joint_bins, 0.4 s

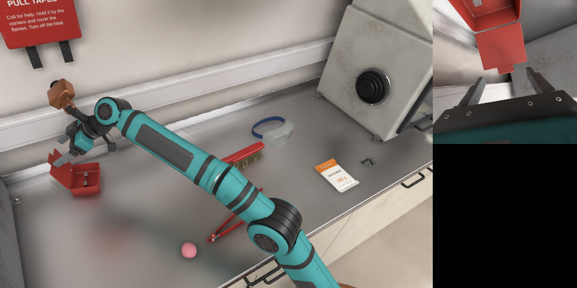R joints 61 39 42 39 61 -51, 685 -886 167, 76 -25 -60, 31 95 0, 88. Camera 650 -107 876, -41 -58 -70, -86 51 7

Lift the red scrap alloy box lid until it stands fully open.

139 105 158 136 130 113 206
